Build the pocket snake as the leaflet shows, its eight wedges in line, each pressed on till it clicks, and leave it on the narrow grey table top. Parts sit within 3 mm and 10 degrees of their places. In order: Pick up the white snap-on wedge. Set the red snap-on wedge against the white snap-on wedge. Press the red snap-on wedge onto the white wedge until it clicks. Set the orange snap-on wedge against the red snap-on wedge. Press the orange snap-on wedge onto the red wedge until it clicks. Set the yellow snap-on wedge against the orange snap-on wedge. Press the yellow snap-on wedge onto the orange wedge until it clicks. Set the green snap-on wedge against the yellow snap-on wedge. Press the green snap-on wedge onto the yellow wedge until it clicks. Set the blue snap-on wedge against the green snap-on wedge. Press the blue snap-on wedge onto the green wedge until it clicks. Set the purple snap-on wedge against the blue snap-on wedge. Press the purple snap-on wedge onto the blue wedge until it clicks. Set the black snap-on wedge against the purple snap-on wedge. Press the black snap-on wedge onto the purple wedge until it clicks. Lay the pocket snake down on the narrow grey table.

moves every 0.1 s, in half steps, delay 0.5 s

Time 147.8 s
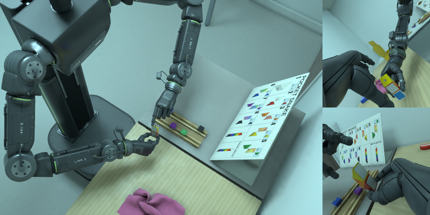C562 R508796377548547574586492449009t512524604i513554605m505538553r491536547l482535543e399756335 L510778388480580444538559571060t513510603i513411604m505463563r492466555l482467550e539726494

L507500503502494502500t500495501i499511502
L515500505506488507500t500490501i499517502
L535498509512474516500t500488501i500516501
L550498512515460523500t500488500i500512500
Rt502514496 L562498513521448532500t500489500i500511500
L567498514524440536500t500488500i500505500
L570498513525436540500t500489500i500505500
L570502513527432539500t500497500i500505500
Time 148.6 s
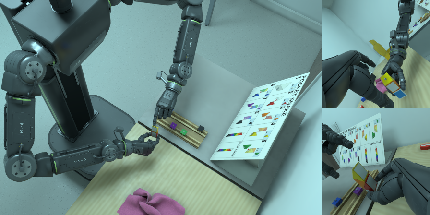C562 R508796377548547574586492449009t512524604i513554605m505538553r491536547l482535543e399756335 L513778388480581445531558575044t513501605i512426605m505463562r492466555l482467550e538725496

L573514515527432539500t501489498i502516497m500500498r500500498l500500499
L570530513527432539500t500499500i500501500m501500500r500501500l500500501
L560550512527432539500t500493499i500505499m501500500l500499500
L547564510527434539500t499502501i499493501m500500501r500500501l500500501
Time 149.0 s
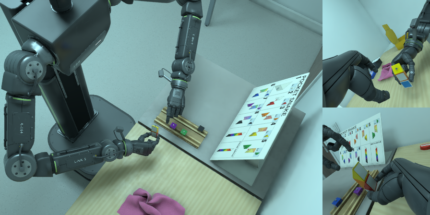C562 R508796378548547574586492449010t512524604i513554605m505538553r491536547l482535543e399756335 L523778390481584449498551586027t513489605i513435605m505463562r492466555l482467550e537726501

L530572506524438536500
L515574503521446532500
L504572501517458523500e491542467
L498564500512472516500e492534473
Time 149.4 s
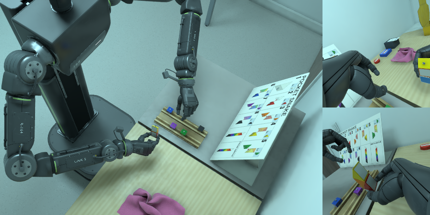C562 R508796378548547574586492449010t512524604i513554605m505538553r491536547l482535543e399756335 L536781392479587455453531583016t513482604i513443605m506464562r492466555l482467550e536729503

L498546500e494522481
L498526500502494502500
hold
hold
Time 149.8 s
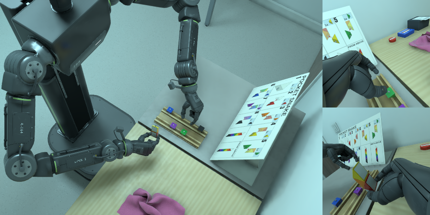C562 R508796378548547574586492449010t512524604i513554605m505538553r491536547l482535543e399756335 L541794393474588460422506563019t512483605i513438605m505463562r492466555l482467550e534738498

hold
L498504498
L495512495
L494522491
